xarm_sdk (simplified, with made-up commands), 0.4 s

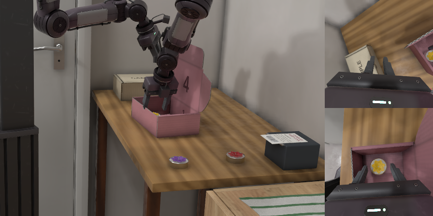R 441 109 51, 7 40 -91, 99 -17 0, 65. L 566 280 178, 46 -8 -88, -69 -66 -30, 24. Base. Camera -569 -1399 581, 55 79 -28, 83 -55 6
right.set_servo_cartesian([441.0, 109.2, 50.7, -179.8, -23.8, 80.1])
right.set_gripper_position(502)
left.set_servo_cartesian([566.5, 279.7, 177.9, -161.4, -21.2, -53.0])
left.set_gripper_position(188)
base.move(0.0, 0.0, 0.0)

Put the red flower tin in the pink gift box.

right.set_servo_cartesian([429.5, 50.9, 116.6, -180.0, -22.0, 80.1])
left.set_servo_cartesian([566.4, 278.9, 178.1, -161.4, -21.1, -53.0])
base.move(0.2, 0.1, 0.0)
